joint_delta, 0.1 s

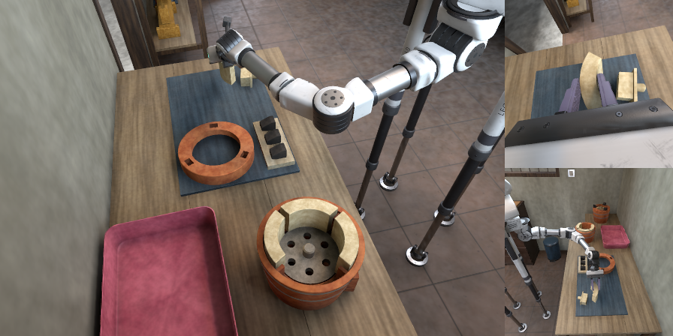R joints 13 80 84 85 80 49 29, 491 -624 136, -36 -68 -64, -88 47 0, 30. Torso joints 595. Base. Camera 1158 250 834, -43 -49 -76, -71 70 -5

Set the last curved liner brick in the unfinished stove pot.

R416509495583523502439470
